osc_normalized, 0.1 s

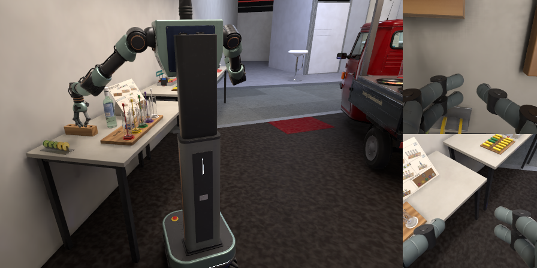R 580 -259 1298, 75 18 -64, 23 -97 0, 57, tips 0 -38 145, 12 37 146, -12 36 146. L 420 615 917, -5 3 -100, -51 -86 0, 15, tips 0 17 145, 12 -15 146, -12 -15 146. Base. Camera -1189 306 1430, 89 -26 -38, -29 -96 -2

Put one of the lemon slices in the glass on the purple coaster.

[0.000, 0.000, 0.000, 0.000, 0.000, 0.000, 0.09, 0.000, 0.000, 0.000, 0.000, 0.000, 0.000, 0.000, 0.000, 0.000, -0.115, 0.094, -0.015, -0.003, -0.005, -0.025, 0.76, 0.000, 0.000, 0.000, 0.000, 0.000, 0.000, 0.000, 0.000, 0.000, 0.000, 0.000, 0.000]
